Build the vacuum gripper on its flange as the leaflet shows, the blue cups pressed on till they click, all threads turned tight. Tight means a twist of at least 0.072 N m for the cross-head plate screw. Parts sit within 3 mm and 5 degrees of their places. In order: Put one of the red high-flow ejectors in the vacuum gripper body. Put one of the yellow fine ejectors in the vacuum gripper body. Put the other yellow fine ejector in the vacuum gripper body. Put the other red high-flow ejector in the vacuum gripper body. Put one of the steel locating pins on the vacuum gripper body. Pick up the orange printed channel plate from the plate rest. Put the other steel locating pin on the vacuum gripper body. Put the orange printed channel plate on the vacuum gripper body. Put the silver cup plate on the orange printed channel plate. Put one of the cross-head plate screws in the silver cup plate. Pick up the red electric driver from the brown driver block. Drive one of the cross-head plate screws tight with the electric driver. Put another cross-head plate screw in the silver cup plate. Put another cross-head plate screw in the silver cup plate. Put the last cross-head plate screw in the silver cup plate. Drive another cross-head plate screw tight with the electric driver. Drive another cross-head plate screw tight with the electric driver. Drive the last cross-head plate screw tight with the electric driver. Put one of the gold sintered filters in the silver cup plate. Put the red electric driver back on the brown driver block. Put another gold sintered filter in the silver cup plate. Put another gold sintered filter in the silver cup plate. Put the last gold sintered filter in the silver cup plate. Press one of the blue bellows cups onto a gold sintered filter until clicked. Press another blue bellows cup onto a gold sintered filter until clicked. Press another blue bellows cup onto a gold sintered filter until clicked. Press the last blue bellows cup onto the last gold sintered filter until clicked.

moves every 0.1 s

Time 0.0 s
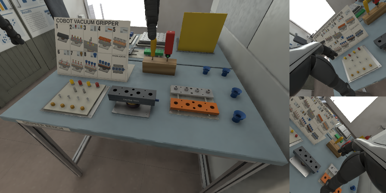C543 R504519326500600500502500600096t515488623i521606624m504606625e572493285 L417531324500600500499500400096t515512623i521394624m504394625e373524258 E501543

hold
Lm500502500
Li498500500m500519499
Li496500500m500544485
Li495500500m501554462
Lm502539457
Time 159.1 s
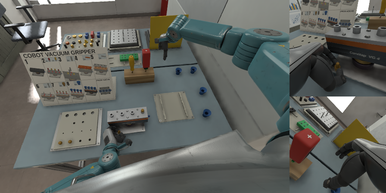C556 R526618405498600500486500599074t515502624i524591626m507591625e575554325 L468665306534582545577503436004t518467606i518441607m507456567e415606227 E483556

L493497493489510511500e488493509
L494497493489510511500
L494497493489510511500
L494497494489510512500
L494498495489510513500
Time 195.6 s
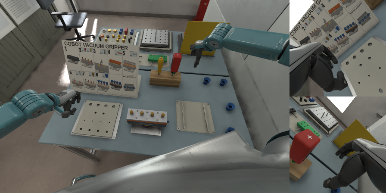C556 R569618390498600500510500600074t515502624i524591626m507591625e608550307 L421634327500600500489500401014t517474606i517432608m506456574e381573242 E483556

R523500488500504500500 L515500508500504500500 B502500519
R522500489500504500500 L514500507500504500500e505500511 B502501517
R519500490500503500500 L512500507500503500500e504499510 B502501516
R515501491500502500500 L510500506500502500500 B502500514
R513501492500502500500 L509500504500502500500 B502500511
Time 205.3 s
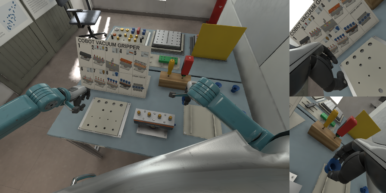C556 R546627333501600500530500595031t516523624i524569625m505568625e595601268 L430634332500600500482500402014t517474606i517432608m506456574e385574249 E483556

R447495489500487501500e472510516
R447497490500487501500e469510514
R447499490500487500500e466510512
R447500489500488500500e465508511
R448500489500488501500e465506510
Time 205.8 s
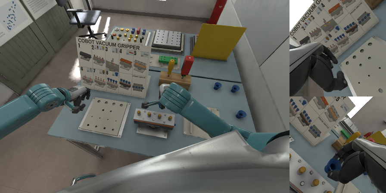C556 R518626327501600500507500600031t516523624i524569625m505568625e578606275 L430634332500600500482500402014t517474606i517432608m506456574e385574249 E483556

R448500490500487501500e466505509
R450500490499488501500e467503509
R460503492500490501500
R472505494500493500500
R486504497
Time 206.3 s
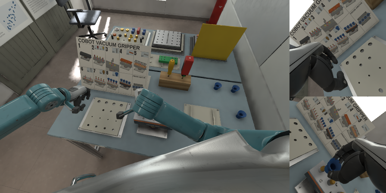C556 R495627323501600500488500599031t516523624i524569625m505568625e562608279 L430634332500600500482500402014t517474606i517432608m506456574e385574249 E483556

R496501499500499501500
R500501500
hold
hold
R500502500
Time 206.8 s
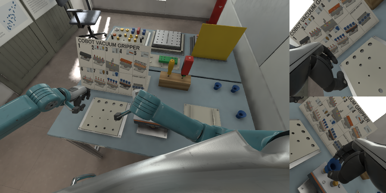C556 R494627322500600500487500599031t516523624i524569625m505568625e562608279 L430634332500600500482500402014t517474606i517432608m506456574e385574249 E483556

R500505500
R500507500
R500507500
R500507500
R500507500
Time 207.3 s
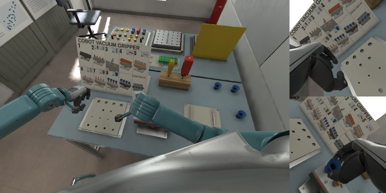C556 R494631322500600500487500599031t516523624i524569625m505568625e563608278 L430634332500600500482500402014t517474606i517432608m506456574e385574249 E483556

R500507500
R500506500t503540483i497477492m501481492
R500504500
hold
hold
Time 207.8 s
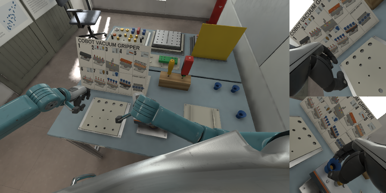C556 R494633322500600500487500599031t515523624i524569625m508568625e563608277 L430634332500600500482500402014t517474606i517432608m506456574e385574249 E483556

hold
R500504500
R500508500
R500508500
R500506499
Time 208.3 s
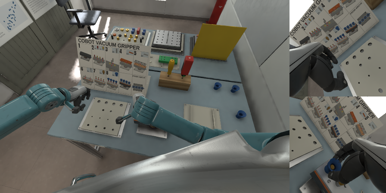C556 R493635323500600501487499599031t514523624i524568625m508568625e564608276 L430634332500600500482500402014t517474606i517432608m506456574e385574249 E483556

R500507499
R500509499t506540483
R500510499
R500510499
R500511499i497480493
hold
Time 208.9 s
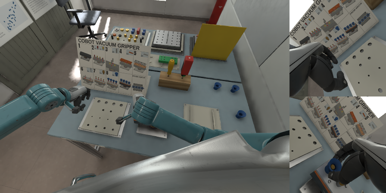C556 R493636323499600501488499599030t514522624i524567625m508567624e564608276 L430634332500600500482500402014t517474606i517432608m506456574e385574249 E483556

hold
R500505499
R500500498
R500498499
R499496499
hold
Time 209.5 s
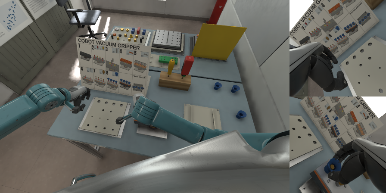C556 R494635322500600500487500599031t514522624i525568625m508568624e564608276 L430634332500600500482500402014t517474606i517432608m506456574e385574249 E483556

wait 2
R499499499t502522494i498490497m499490496
R499500499t500499500i500499500m500499500
Ri500501500m500501500
R500501499t500499500i500501500m500501500
Rt500499500i500502500m500502500
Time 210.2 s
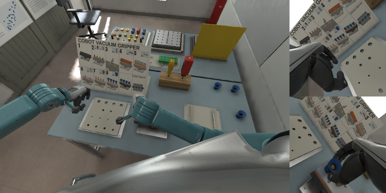C556 R494635323500600500487500599036t514519624i525570625m508570625e564608276 L430634332500600500482500402014t517474606i517432608m506456574e385574249 E483556

Rt500498500i500502500m500502500
Rt501493500i500509500m500508500
R500500500t501490500i499513500m499515500
R500497500t501488500i499514500m499514500
R500492500t501492500
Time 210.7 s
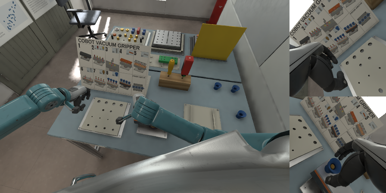C556 R494635322500600500487500599063t515508624i524585625m507586625e564608276 L430634332500600500482500402014t517474606i517432608m506456574e385574249 E483556

R504481501500501500500t500496500
R511474503500503500500t500499500i500501500e501497510
R527479506500506500500
R544491509500510500500
R553498510500513500500
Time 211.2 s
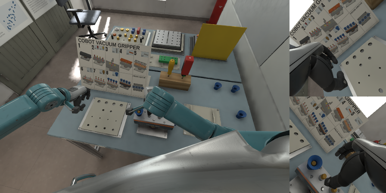C556 R508626325499600500499500600067t515506624i524587625m507587625e569607277 L430634332500600500482500402014t517474606i517432608m506456574e385574249 E483556

R554500511500513499500
R553501511499513499500
R552501511500513499500e535490491
R553501511500513500500e536488490
R553503511500513500500e533488488
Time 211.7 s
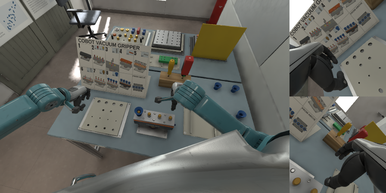C556 R536626331499600500522500597067t515506624i524587625m507587625e588603271 L430634332500600500482500402014t517474606i517432608m506456574e385574249 E483556

R553505510500513499500e530488486
R552508511500513499500e528487485
R552512511500514499500
R551515509500514500500
R551515506500514500500
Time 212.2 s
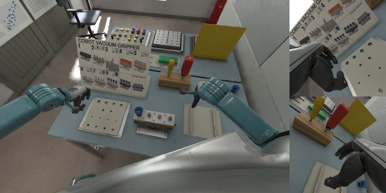C556 R564632336499600499546501589067t515506624i524587625m507587625e602597263 L430634332500600500482500402014t517474606i517432608m506456574e385574249 E483556

R552514504500514499500
R553512501500515499500e516489483
R553511498501515499500e515488482
R553509495501515499500
R553507494500514500500
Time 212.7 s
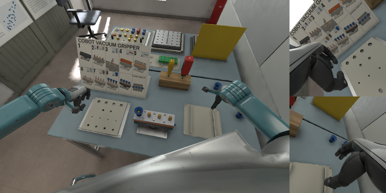C556 R592638336499600500568500573067t515506624i524587625m507587625e610591253 L430634332500600500482500402014t517474606i517432608m506456574e385574249 E483556

R553507493500514500500
R553507493500515499500
R553507493500515499500e505494491
R553507493500515499500e506494494
R551511494500514499500
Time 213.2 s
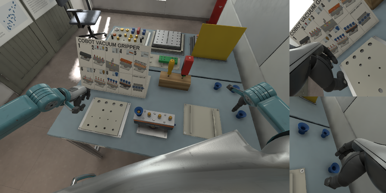C556 R621642332499600500585501552067t515506624i524587625m507587625e613587247 L430634332500600500482500402014t517474606i517432608m506456574e385574249 E483556

R546518494500513499500
R531525496500508500500
R515527498500504500500
R504518499
R500506500
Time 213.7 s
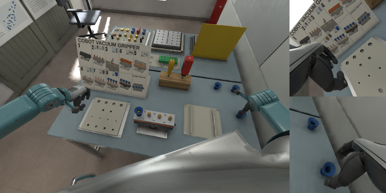C556 R632652331499600500590501543067t515506624i524587625m507587625e611589248 L430634332500600500482500402014t517474606i517432608m506456574e385574249 E483556

hold
hold
R500505500t500506500i500495500m500495500
R500510500
R500511499t500506500i500495500m500495500
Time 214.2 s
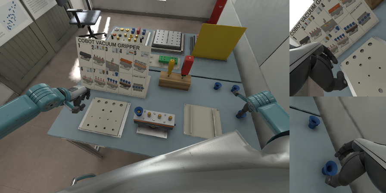C556 R632655331499600499590501543058t515511624i524583625m507583625e610590248 L430634332500600500482500402014t517474606i517432608m506456574e385574249 E483556

R500511500501500499500t500505500i500495500m500495500
R499510500t500504500i500495500m500495500
R499509500500500500500t500504500i500495500m500495500
R500505500t500504500i500495500m500495500
Rt500504500i500495500m500495500
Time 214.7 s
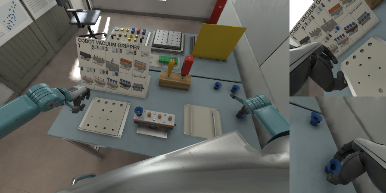C556 R632659331500600500590500543044t515517624i524575625m507575625e609592249 L430634332500600500482500402014t517474606i517432608m506456574e385574249 E483556

Rt500504500i500495500m500495500
Rt500504500i500495500m500495500
Rt500504500i500495500m500496500
Rt500504500i500495500m500495500
Rt500501500i500499500m499500500
R500499500t501516497i499493498m499493498
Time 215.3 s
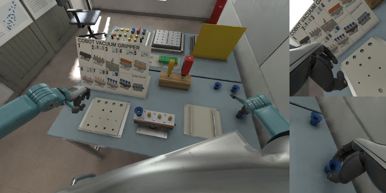C556 R632659331500600500590500543035t515520625i524569626m507570625e609592249 L430634332500600500482500402014t517474606i517432608m506456574e385574249 E483556

R500496500t503532490i498486495m499486494e504496500
R500491500t505541483i497480493m499481491
R500479500t504539484m500482492
R497468501500499500500t504539484i497479493m500480492
R483464502500495500500
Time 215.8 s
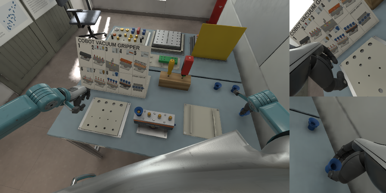C556 R632651331500600500590500543030t515524624i524568625m506569624e612589247 L430634332500600500482500402014t517474606i517432608m506456574e385574249 E483556

R468468504500490500500
R457478506499487500500e504495500
R450488507499485500500e502498505
R447493507500484500500e499502507
R446494507500484501500e497505509
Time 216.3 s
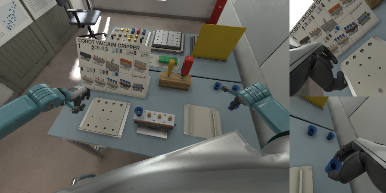C556 R609640334501600500577499563030t515524624i524568625m506569625e613588248 L430634332500600500482500402014t517474606i517432608m506456574e385574249 E483556

R446493507500484501500e496505513
R446493507500484501500e495506516
R447493506500484500500
R447492504500484500500
R446490501500484501500
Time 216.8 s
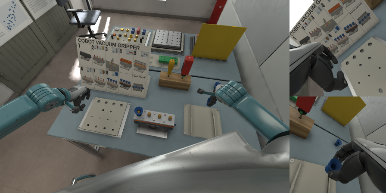C556 R580636337501600500555499583030t515524624i524568625m506569625e609592256 L430634332500600500482500402014t517474606i517432608m506456574e385574249 E483556

R447488498499484501500
R448486494499484501500e489507518
R449484491500484500500
R450485488500485500500
R449488486500485501500
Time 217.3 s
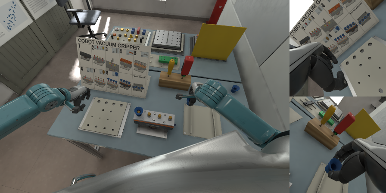C556 R552629333501600500529499596030t515523624i524568625m506569625e601597265 L430634332500600500482500402014t517474606i517432608m506456574e385574249 E483556

R448492486500486501500
R448495486499486500500
R448498486499486500500
R448499485500486501500e469511512
R448500485500487501500e468510512
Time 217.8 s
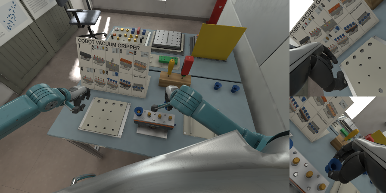C556 R524626325501600500503500600030t515523624i524568625m506569625e586604272 L430634332500600500482500402014t517474606i517432608m506456574e385574249 E483556

R450500487500488501500e468508510
R460503489500490500500
R472506492500492500500
R486505496
hold
